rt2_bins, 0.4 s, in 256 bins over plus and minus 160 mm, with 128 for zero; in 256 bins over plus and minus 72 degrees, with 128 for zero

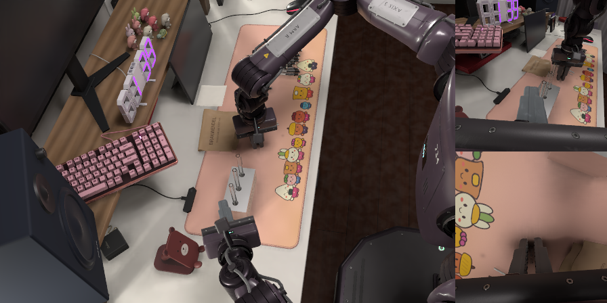R 528 -199 765, 0 0 -100, 91 40 0, 9. L 536 92 935, 41 -85 -34, -90 -43 0, 0. Base. Camera 309 517 1837, 23 -52 -82, -97 -22 -13

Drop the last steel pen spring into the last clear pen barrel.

0 128 128 128 128 128 128 255 128 128 128 128 128 128 255 128 128 128
